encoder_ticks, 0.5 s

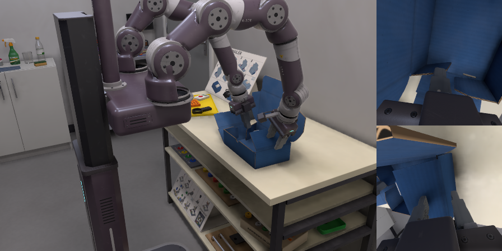R joints 9 51 26 85 59 31 -62, 467 -152 102, 6 44 -90, -3 -90 -44, 44. L joints -16 38 59 59 0 8 -77, 495 65 77, 26 -7 -96, -97 4 -26, 0. Torso joints 791. Base. Camera -245 -1011 635, 37 84 -39, 91 -41 -4
2149,2634,2348,3020,2721,2403,1347,44,1867,2479,2719,2723,2048,2142,1175,0,791,0,0,2048

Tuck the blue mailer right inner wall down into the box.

2026,2697,2275,3062,2586,2225,1574,44,1868,2487,2716,2718,2048,2145,1175,0,791,0,0,2048
